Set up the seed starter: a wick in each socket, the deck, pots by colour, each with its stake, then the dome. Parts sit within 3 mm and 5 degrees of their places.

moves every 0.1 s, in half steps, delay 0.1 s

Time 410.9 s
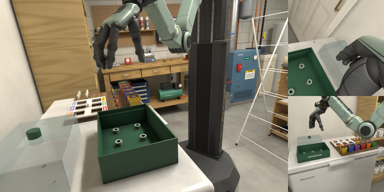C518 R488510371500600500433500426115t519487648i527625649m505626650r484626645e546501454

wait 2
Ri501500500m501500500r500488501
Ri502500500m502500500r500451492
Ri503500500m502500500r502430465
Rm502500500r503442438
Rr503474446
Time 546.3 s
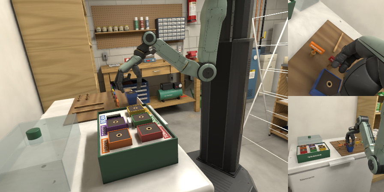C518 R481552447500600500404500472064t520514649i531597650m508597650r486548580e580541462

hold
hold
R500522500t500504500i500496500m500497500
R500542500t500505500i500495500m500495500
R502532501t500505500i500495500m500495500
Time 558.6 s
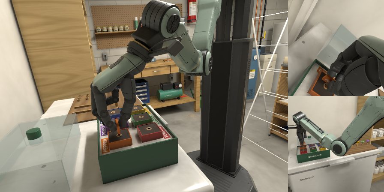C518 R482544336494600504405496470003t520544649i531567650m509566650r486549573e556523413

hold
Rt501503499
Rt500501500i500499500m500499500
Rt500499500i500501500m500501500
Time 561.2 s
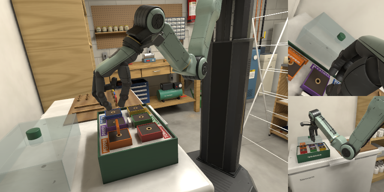C518 R477540364495600502404496471018t520538649i530575650m509575650r486548579e556530427

R481514601
R479514600499500497500
R479514600
R479514600501502498500
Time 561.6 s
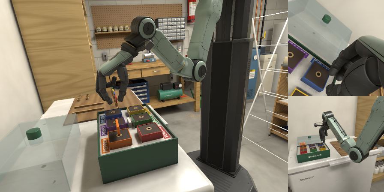C518 R472544386497600501404497471018t520538649i530575650m509575650r486548579e559534440

R481514601501502498500
R481514601
R481516601501500498500
R479514600
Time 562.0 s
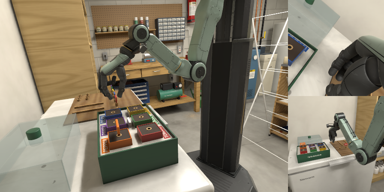C518 R468547408498600501404498472018t520538649i530575650m509575650r486548579e562537450

R479516600501502498500
R479516600499502497500
R482518593
R483518582
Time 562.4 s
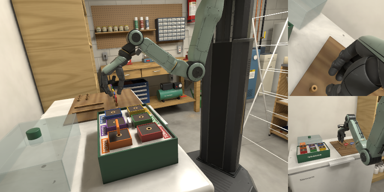C518 R463550430500600500404500472018t520538649i530575650m509575650r486548579e563538457

R488516556
R495514531
R500510511
hold
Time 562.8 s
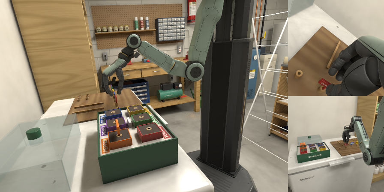C518 R461554441500600500404500472018t520538649i530575650m509575650r486548579e564538460

hold
hold
R500522500t500502500i500497500m499497500
R500540500t500505500i500494500m499494500
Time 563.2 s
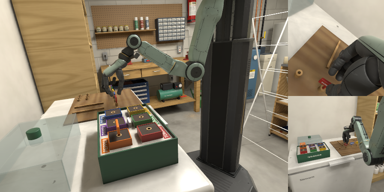C518 R461554441499600500404500472018t520538649i530575650m509575650r486548579e564539460

R500530500t500505500i500493500m500494500
Rt499505500i500493500m500494500
Rt499505500i500493500m500494500
Rt500505499i500494499m500494499
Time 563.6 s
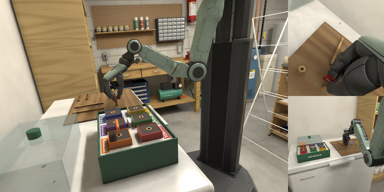C518 R461560441500600500404500472004t520543649i531567651m508567651r486548579e567539460

R500500500t500503499i500497499m500498499
R500500500t501504498m500499498r500501497
R500494500r501500497
R500486500t501505499r500500496
